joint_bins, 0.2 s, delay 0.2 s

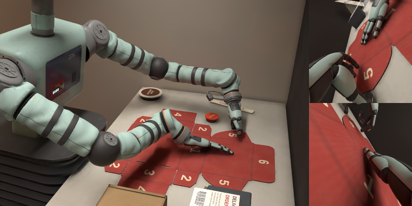R joints 66 1 -72 68 25 -82 95, 528 143 765, 29 -6 -96, 92 31 26, 27, tips 46 88 61, 21 124 77, 3 132 82. L joints 44 46 -20 66 110 -75 -47, 605 294 808, 19 -9 -98, -41 90 -16, 43, tips 11 1 93, 13 -73 96, 5 -36 63. Torso joints 212. Base. Camera 705 -836 1467, -31 84 -44, 94 35 0

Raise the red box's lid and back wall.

128 128 128 128 128 128 128 36 128 128 128 128 127 129 129 126 130 124 127 135 127 137 129 118 126 128 126 128 128 128 128 128 128 128 128 128 128 128
